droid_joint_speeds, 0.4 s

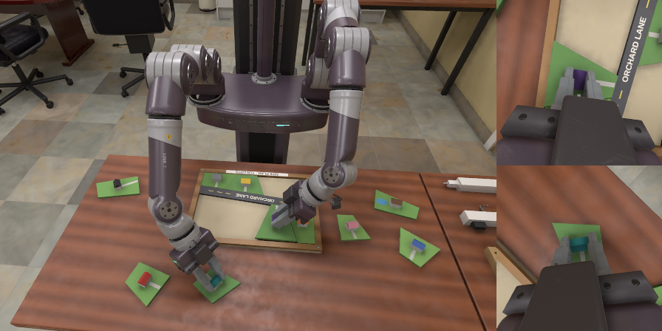R joints -1 60 -3 84 -121 -30 77, 619 -84 32, 33 44 -84, 80 -59 0, 28. L joints 0 9 71 63 50 46 -130, 448 64 47, 4 -56 -83, -100 1 -5, 20. Torso joints 613. Base. Camera 897 24 725, -69 -6 -73, -8 100 -1

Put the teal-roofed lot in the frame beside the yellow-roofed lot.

[0.00, -0.02, -0.01, 0.01, -0.02, -0.01, 0.03, 1.00, -0.01, 0.16, -0.10, -0.07, -0.11, 0.07, 0.16, 1.00, 0.000, 0.000, 0.000, 0.000]
